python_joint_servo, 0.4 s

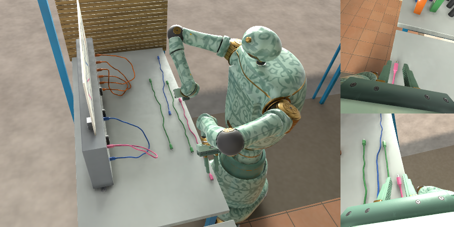R joints 114 28 -130 129 -134 119 -32, 343 -263 57, 0 -64 -76, -100 0 1, 30. L joints 114 25 -129 129 -132 117 -31, 343 248 58, 0 64 -77, 100 -2 -1, 31. Torso joints 296. Base. Camera 744 905 1157, -20 -67 -71, -97 25 3
right.servo_j([1.984, 0.487, -2.264, 2.258, -2.345, 2.070, -0.553])
right.gripper.move(0.030)
left.servo_j([1.990, 0.433, -2.253, 2.244, -2.300, 2.046, -0.537])
left.gripper.move(0.031)
torso.move(0.296)
base.move(0.000, 0.000, 0.000)

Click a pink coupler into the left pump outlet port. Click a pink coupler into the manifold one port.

right.servo_j([1.897, 0.466, -2.296, 2.209, -2.393, 2.029, -0.503])
left.servo_j([1.907, 0.409, -2.288, 2.178, -2.347, 2.006, -0.493])
